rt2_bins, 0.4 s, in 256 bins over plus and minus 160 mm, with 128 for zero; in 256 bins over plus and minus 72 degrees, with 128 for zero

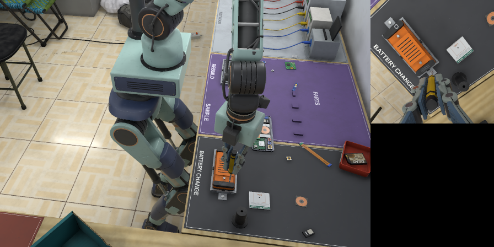R 280 -374 136, -1 0 -100, 92 -39 -1, 13. Base. Camera 246 -943 856, -11 69 -72, 99 15 0

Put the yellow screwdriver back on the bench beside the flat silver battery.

0 153 74 132 129 128 164 255 128 128 128
